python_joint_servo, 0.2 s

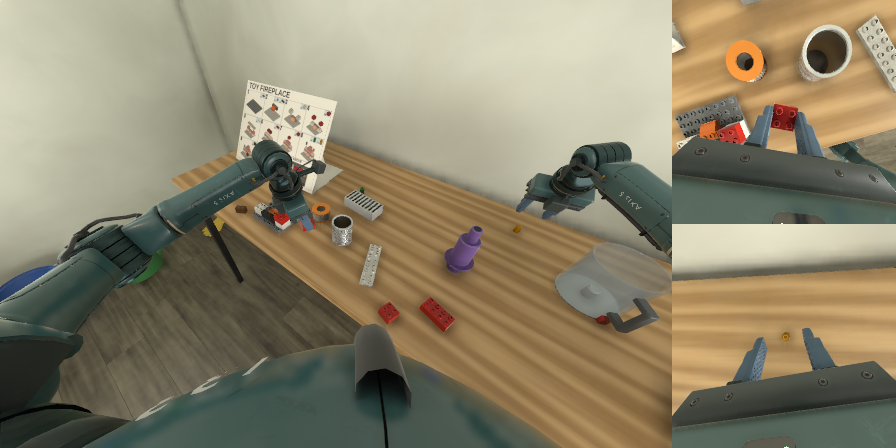R joints 68 45 -58 55 -122 73 26, 645 -452 84, 36 -13 -92, -33 -94 0, 51. L joints 56 35 -55 94 -119 88 -14, 532 149 74, 21 -19 -96, -87 -48 -10, 31. Torso joints 310. Base. Camera 110 11 500, 70 10 -71, 14 -99 0
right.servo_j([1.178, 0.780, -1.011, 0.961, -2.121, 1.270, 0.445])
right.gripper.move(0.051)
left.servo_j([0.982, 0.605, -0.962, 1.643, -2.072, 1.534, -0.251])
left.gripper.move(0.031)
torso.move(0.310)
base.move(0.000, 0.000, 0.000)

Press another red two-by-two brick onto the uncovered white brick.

left.servo_j([1.039, 0.572, -0.966, 1.521, -2.141, 1.521, -0.209])
left.gripper.move(0.000)
